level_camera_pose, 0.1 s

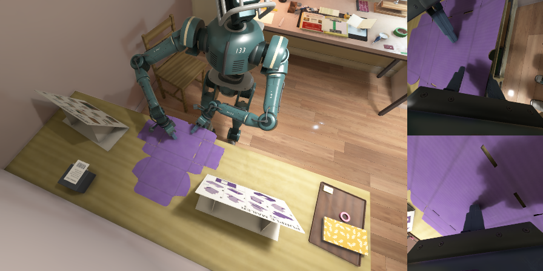R -193 991 492, 32 92 -25, -54 39 75, 0. L -75 992 547, -59 74 -32, 31 57 76, 47. Base. Camera 1007, -2 89 45, 100 2 0
R452748373532592475446539575000 L481748387441574468531557576047 B500500500

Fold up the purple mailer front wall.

R452749374532592476446538575000 L481745386440574468531558576032
